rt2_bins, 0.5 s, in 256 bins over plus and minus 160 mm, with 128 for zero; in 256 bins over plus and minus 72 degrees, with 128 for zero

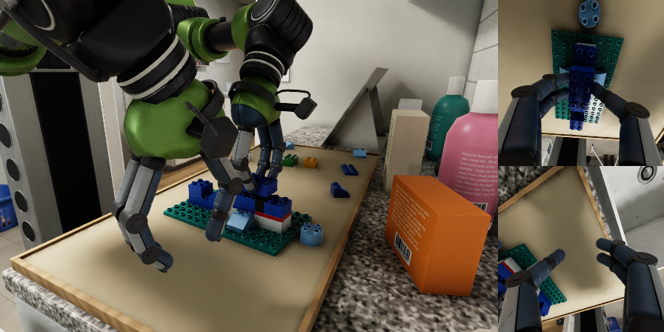R 616 -281 95, 0 0 -100, -36 -93 0, 43, tips 0 -31 145, 12 29 147, -12 30 146. L 596 -88 93, 0 6 -100, -7 -100 -6, 26, tips 0 21 144, 12 -22 146, -12 -22 146. Base. Camera 793 -476 251, -46 84 -30, 88 48 0

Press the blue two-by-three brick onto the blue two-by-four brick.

0 128 128 128 128 128 128 167 128 128 128 128 128 128 128 128 128 124 127 125 128 127 127 233 128 128 128 128 128 128 128 128 128 128 128 128
